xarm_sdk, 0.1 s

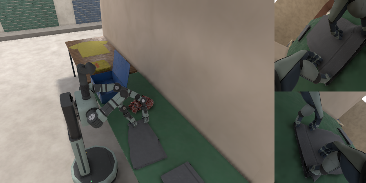R 429 -103 27, 6 2 -100, 55 -84 1, 45, tips 12 10 105, 18 68 105, 3 68 106, -10 68 102. L 556 -97 25, -7 0 -100, 3 100 0, 45, tips 13 -10 105, 18 -68 105, 3 -68 106, -10 -68 102. Base. Camera -33 -1233 1330, 33 73 -59, 92 -40 2
right.set_servo_cartesian([429.4, -102.7, 27.0, 179.2, -3.7, 33.2])
right.set_gripper_position(474)
right.move_thumb(12.3, 10.3, 104.7)
right.move_index(17.8, 67.8, 105.2)
right.move_middle(2.9, 67.8, 105.6)
right.move_ring(-10.3, 68.2, 102.3)
left.set_servo_cartesian([556.2, -96.9, 25.0, -180.0, -4.1, 178.3])
left.set_gripper_position(473)
left.move_thumb(13.0, -10.4, 104.5)
left.move_index(17.7, -67.8, 105.4)
left.move_middle(3.1, -67.8, 105.6)
left.move_ring(-10.4, -68.3, 101.8)
base.move(0.0, 0.0, 0.0)

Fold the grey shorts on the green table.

right.set_servo_cartesian([429.5, -103.8, 21.3, 179.2, -3.7, 33.2])
right.set_gripper_position(469)
right.move_thumb(12.2, 9.8, 104.7)
right.move_index(17.8, 68.0, 105.2)
right.move_middle(2.9, 67.7, 105.5)
right.move_ring(-10.4, 68.8, 102.3)
left.set_servo_cartesian([555.9, -98.3, 19.0, -180.0, -4.2, 178.3])
left.set_gripper_position(469)
left.move_thumb(12.9, -9.9, 104.5)
left.move_index(17.8, -68.5, 105.4)
left.move_middle(3.0, -68.7, 105.6)
left.move_ring(-10.5, -68.9, 101.8)
base.move(0.0, -0.1, 0.0)
